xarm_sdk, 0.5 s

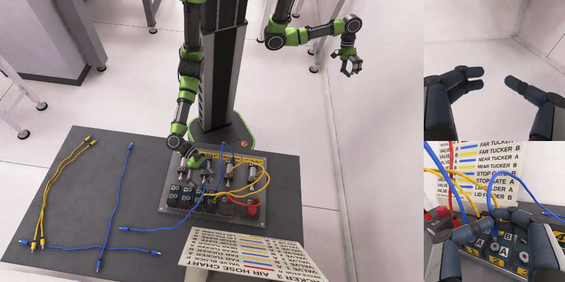R 595 -395 134, 98 -17 -10, -17 -99 5, 0, tips 0 -9 126, 12 5 133, -12 9 130. L 384 479 245, 87 -17 -47, -44 21 -88, 31, tips 0 24 129, 12 -24 130, -12 -24 130. Base. Camera 904 -512 1073, -46 22 -86, 40 92 2
right.set_servo_cartesian([594.8, -395.2, 133.5, 155.0, -83.5, 15.3])
right.set_gripper_position(0)
right.move_thumb(0.0, -9.0, 126.5)
right.move_index(11.5, 5.4, 132.7)
right.move_middle(-11.5, 9.5, 130.2)
left.set_servo_cartesian([383.7, 479.3, 245.0, -118.3, 6.3, -104.2])
left.set_gripper_position(207)
left.move_thumb(0.0, 24.2, 129.4)
left.move_index(11.5, -23.5, 130.2)
left.move_middle(-11.5, -23.5, 130.2)
base.move(0.0, 0.0, 0.0)

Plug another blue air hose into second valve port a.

right.set_servo_cartesian([594.8, -395.3, 133.6, 154.9, -83.5, 15.5])
right.move_thumb(0.0, 2.8, 118.2)
right.move_index(11.5, -8.9, 122.1)
right.move_middle(-11.5, -1.1, 123.7)
left.set_servo_cartesian([383.6, 479.3, 245.1, -118.2, 6.3, -104.2])
left.set_gripper_position(210)
left.move_thumb(0.0, 24.4, 129.5)
left.move_index(11.5, -23.8, 130.3)
left.move_middle(-11.5, -23.8, 130.3)
base.move(0.0, -0.1, 0.0)
